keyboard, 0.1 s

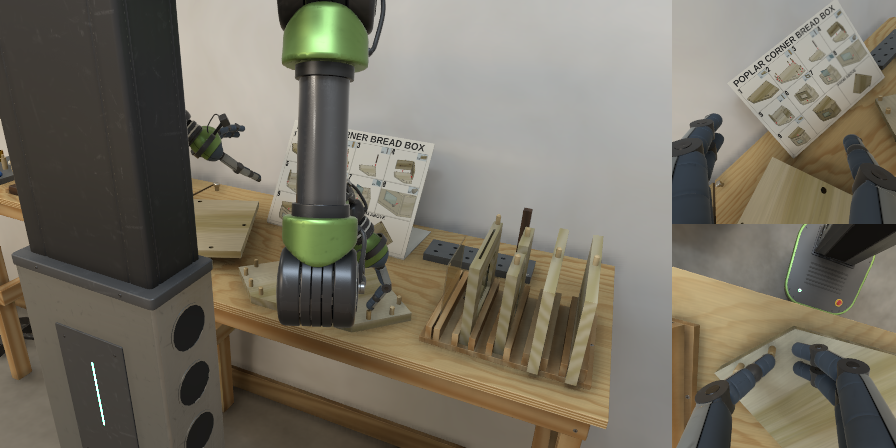R 66 609 954, -1 100 0, -100 -1 7, 18, tips 0 -18 146, 12 17 147, -12 17 146. L -210 422 1319, 67 40 63, 39 54 -75, 126, tips 0 75 145, 12 -74 147, -12 -74 147. Base. Camera 654, 1 42 91, 100 -2 0

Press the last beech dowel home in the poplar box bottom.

R> f6 s1
